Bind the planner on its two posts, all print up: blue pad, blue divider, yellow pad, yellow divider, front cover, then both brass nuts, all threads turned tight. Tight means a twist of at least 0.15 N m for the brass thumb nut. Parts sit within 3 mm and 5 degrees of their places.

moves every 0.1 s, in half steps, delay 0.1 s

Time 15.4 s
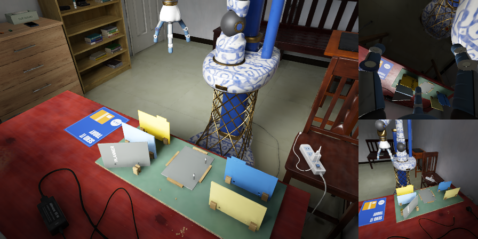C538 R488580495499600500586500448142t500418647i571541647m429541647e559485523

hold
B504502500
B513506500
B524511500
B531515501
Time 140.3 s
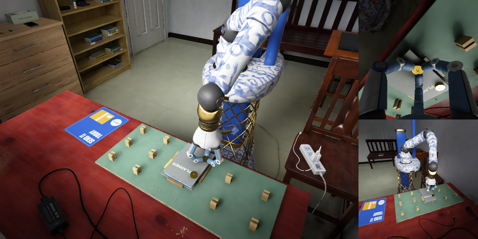C538 R518642384499600499461499408017t500483632i514508632m486510633e564527430

R499500502500612500500
R499500502500610500500
R499500502500612500500e529524494
R499500502499612502500
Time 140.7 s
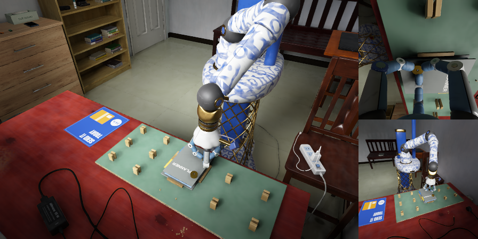C538 R518642384499600500406499467017t500482633i514507632m487510633e570532428

R499500502499612502500
R499500502500606500500e524524495
R499500502500588500500t500511492i484493489m515489487
R499500502500566500500
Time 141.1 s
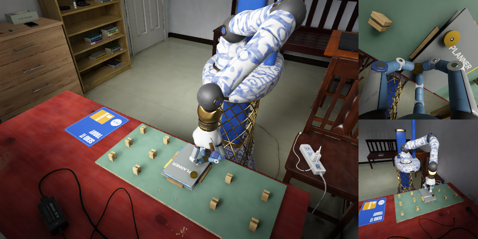C538 R518642384499600500410499544017t500482633i515507632m488510633e575537427

R499500502500554500500t500508495i488497493m509490492
R499498502500552500500t500510494i486497492m510489491
R500498500499552502500t500511493i485496490m512488489e513512498
R500500500499552502500t500512492i483496489m513487488
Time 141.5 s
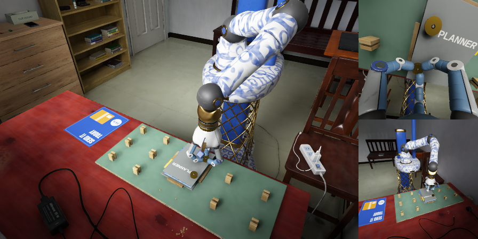C538 R518642385499600500435500576017t500482633i515506632m488511633e577540426

R499500502500552500500
R499498502500554500500
R499500502500554500500e510514499
R499500502500552500500
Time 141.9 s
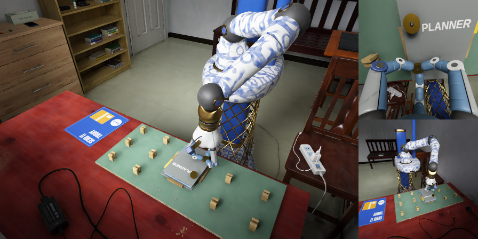C538 R519642384499600500469500595017t500482633i515506632m488511632e579542426

R499498502500552500500
R499500502500554500500
R501500503500554500500i482498489m511484488
R502500501500552500500e510512499
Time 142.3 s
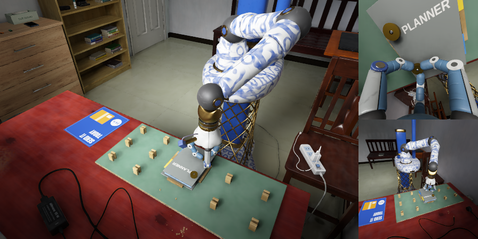C538 R519642385499600500507500600018t500482632i516504632m489513632e581544426

R502498501500554500500i481501489m510482487
R502498501500554500500
R502500501500554500500i480504489m509481487e512516500
R502500501500552500500e514522499
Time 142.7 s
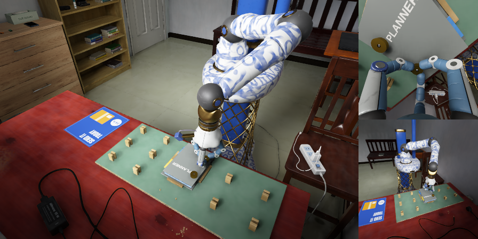C538 R519642385499600500544500590017t500482632i516502632m490513632e582546425

R502498501498552499500i479506489m509479487
R502498501498554499500
R502500501500554500500e507512500
R502500501500550500500i480506489m508478486e527560497
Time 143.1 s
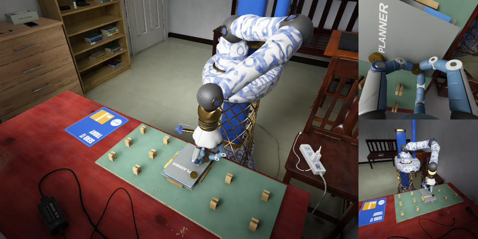C538 R519642385499600500574501567017t500482632i513506632m490513632e584549425

R500500500500532500500i485499491m507478487e529564498
hold
R499500502t501514491i487497491m506478487
hold
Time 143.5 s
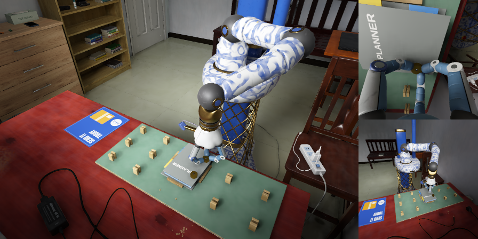C538 R519642385499600500585501553017t500481633i511510631m491512632e588558425

Rt500511493i490497494m507484490
Rt500504498i496499498m502495497
Rt500499500i501500500m499500500
Rt500498500i501501500m499501500
R499496502t500498500i501502500m498501500
R500492500t500498500i502502500m497501500
R500484500t500495500i506503500m492502500e508506502
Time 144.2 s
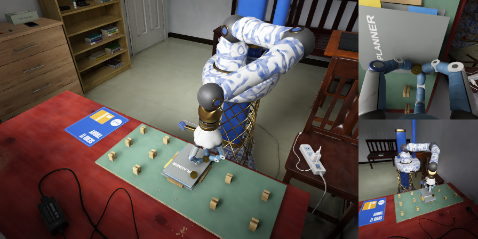C538 R519642385499600500585501553020t500478633i512511632m490514632e587558425

R500470500t500490500i512504500m487503500e511506504
R502456501t500488503i515506503m485504503e509494505
R504440509t500493502i512504503m488502503e511476509
R511428518t500497501m493501502e521468515
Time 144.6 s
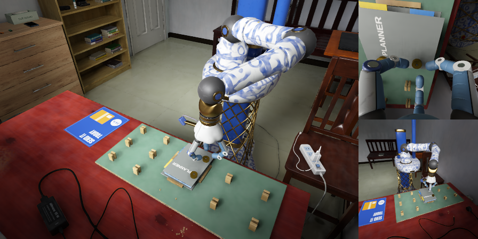C538 R519636385499600500585501552040t500469634i522515632m478516633e589558425

R520422533
R529422545
R532426549
R529434545
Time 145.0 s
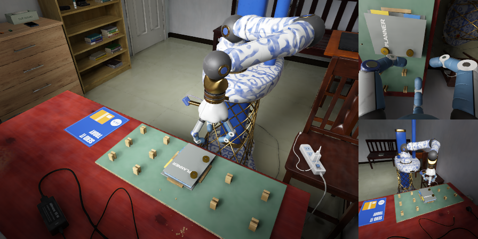C538 R523619391499600499585501552051t500466635i529517634m471517635e595549430

R523448536e529476526
R517464526e519488518
R509482512e510492510
hold
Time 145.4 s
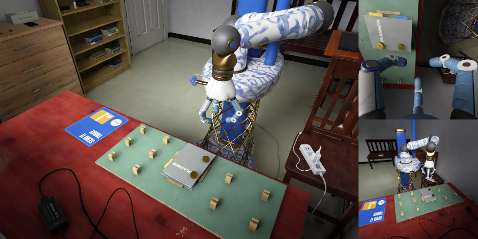C538 R528608399499600499585501552051t500466635i529517634m471517635e602542436

hold
hold
hold
hold
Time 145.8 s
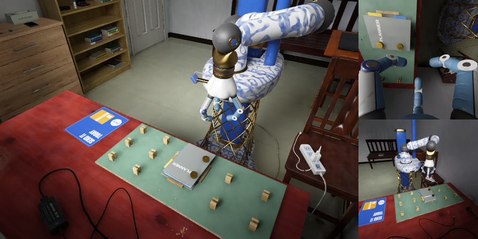C538 R529607399499600500585501552051t500466635i529517634m471517635e602542437

hold
hold
hold
hold
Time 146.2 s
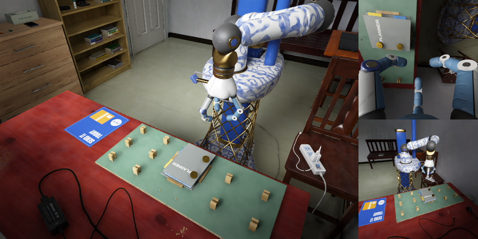C538 R529607399499600500585501552051t500466635i529517634m471517635e602542437

hold
hold
hold
hold
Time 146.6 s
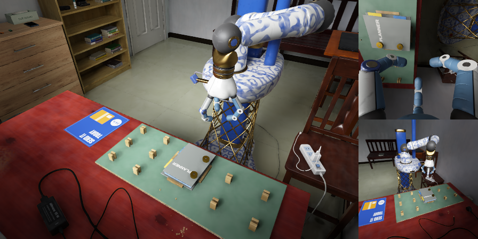C538 R529607399499600500585501552051t500466635i529517634m471517635e602542437

done
